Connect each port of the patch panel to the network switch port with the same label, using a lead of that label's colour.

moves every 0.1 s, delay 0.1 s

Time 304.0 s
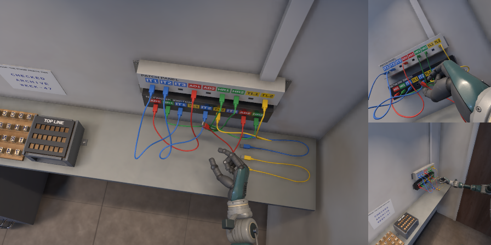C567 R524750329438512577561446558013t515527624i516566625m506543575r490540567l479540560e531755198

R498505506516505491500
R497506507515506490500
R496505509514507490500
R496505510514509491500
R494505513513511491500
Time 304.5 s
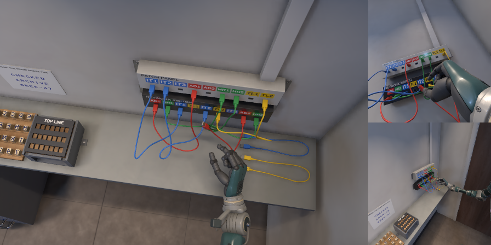C567 R524753334448500586554423533013t515527624i516566625m506543575r490540567l479540560e516766208

R492506515510512491500
R490505517508514491500
R490504517507514492500
R493502511505509495500
R497500504
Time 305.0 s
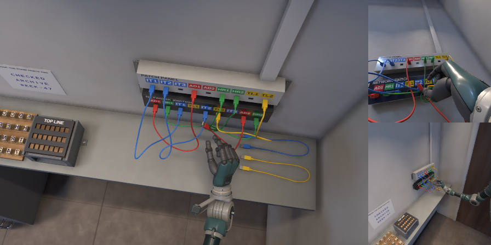C567 R520756343467493594547412509013t515527624i516566625m506543575r490540567l479540560e501770220

hold
hold
hold
hold
R496501506502500501500
R494501512504500501500
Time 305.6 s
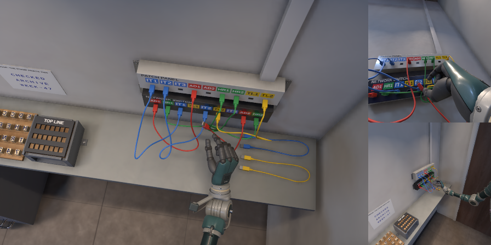C567 R521756343468492594547412509013t515527624i516566625m506543575r490540567l479540560e500770222

R493501516504500500500
R494501514503500500500
R494500511
R495499508501500500500
R496498506501500500500
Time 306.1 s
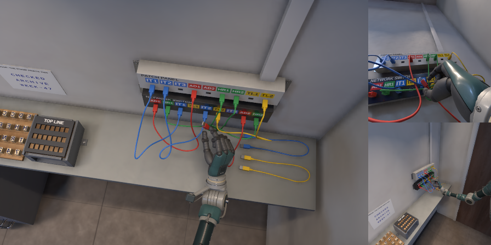C567 R518756351468487594548412504013t515527624i516566625m506543575r490540567l479540560e498767232

R497498505
R497499503
hold
hold
hold
